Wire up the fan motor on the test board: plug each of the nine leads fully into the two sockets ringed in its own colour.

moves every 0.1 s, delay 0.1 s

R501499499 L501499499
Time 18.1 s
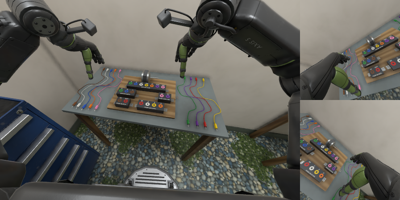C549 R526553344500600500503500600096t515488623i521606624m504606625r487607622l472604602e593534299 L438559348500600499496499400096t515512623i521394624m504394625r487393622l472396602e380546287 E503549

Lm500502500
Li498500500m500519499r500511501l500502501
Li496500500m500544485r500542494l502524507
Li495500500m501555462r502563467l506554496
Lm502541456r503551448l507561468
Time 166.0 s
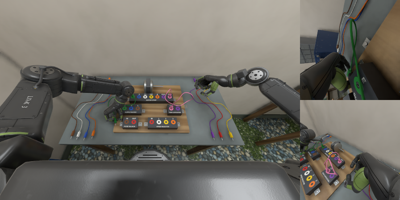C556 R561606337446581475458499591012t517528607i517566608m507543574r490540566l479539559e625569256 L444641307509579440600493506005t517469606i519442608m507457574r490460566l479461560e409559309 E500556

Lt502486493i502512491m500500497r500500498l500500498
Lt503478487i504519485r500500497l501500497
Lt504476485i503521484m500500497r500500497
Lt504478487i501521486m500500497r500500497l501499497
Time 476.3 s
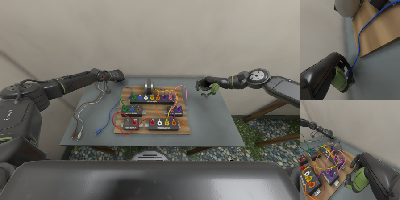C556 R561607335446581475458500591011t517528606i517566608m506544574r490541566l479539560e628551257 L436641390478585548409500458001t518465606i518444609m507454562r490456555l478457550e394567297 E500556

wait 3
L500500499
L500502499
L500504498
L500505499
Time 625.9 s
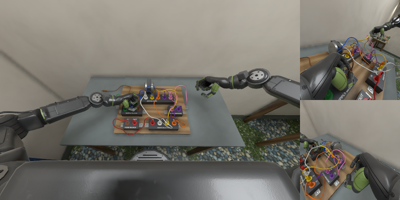C556 R561606335446581475458500591011t517528606i517566608m506544574r490541566l479539560e628551258 L479628324572560464450508414002t518466608i518443610m507455562r490456556l478458551e378578274 E500556

L500504500500499500500t501484491i503515491
L500507500t501483490i503516489m500501500
L500508500t501480488i503518488m500501501r500500501l501501501
Lt501477485i504520485
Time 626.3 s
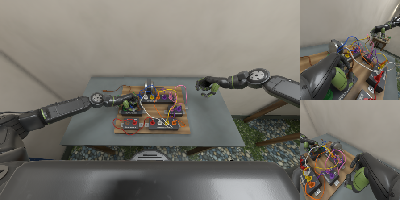C556 R561606336446581476458500591011t517528606i517566608m506544574r490541566l479539560e628551258 L479629324572560464450508414002t519466608i519444609m507454561r490456555l478457550e379579274 E500556

L499503499t502475483i505522483
Lt502473481i506524481
Lt502471478i506526478
Lr500501500
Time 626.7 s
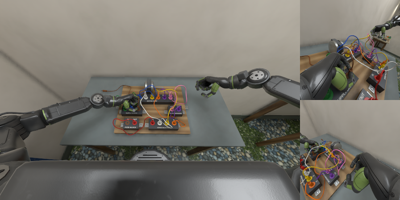C556 R561606336446581476458500591011t517528606i517566608m506544574r490541566l479539560e628551258 L479630324572560464450508414002t519466608i519443609m507455562r490456555l478458551e379580274 E500556

hold
L499499499500500500500
hold
hold
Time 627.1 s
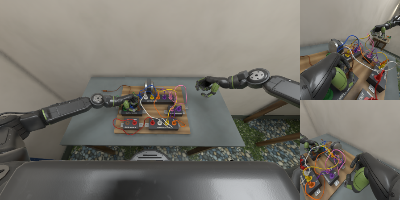C556 R561606336446581475458500591011t517528606i517566608m506544574r490541566l479539560e628551258 L479630324571560464450508414001t519465608i518443609m507455562r490457555l478458551e379579274 E500556

hold
L499499499500500500500
hold
hold
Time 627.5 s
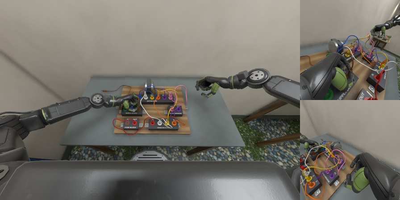C556 R561606335446581475458500591011t517528606i517566608m506544574r490541566l479539560e628551258 L479630324571561464450507414001t519465608i518443609m507455562r490457555l478458551e379579274 E500556

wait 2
Lt503473480i506524480m500500501r500500501l500500501
Lt501484490i503513490m500501505r500501502l501502502
Lt499498498i500499497m500502508r500502506l501502505
Lt498504499i499493499m499500506r500503509l501502508
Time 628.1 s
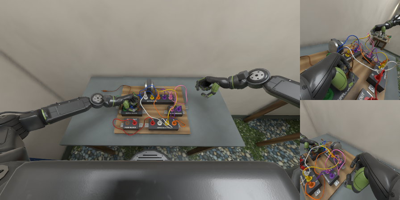C556 R561606335446581475458500591011t517528606i517566608m506544574r490541566l479539560e628551258 L479630324571561464450507414001t519465608i518443609m507456564r490457556l478459551e379579274 E500556

Lt498505499i499493499m499500504r500502509
Lt498505499i499494499m500500502r499501507
Lt500502500i500498500m500500502r499500505
Lm500500502r499500505
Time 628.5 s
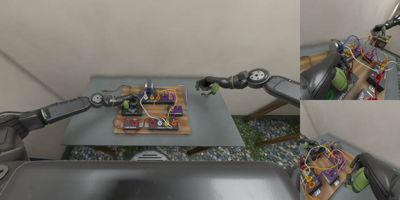C556 R561606335446581476458500591011t517528606i517566608m506544574r490541566l479539560e628551258 L479630324571561464450508414009t517470607i518436607m506457571r490460564l479461559e379579274 E500556

Lm500500502
L501501499i500501500m500500502
L503498498499500502500m500500502r500499502
L503492497498500506500
L503488497498500507500
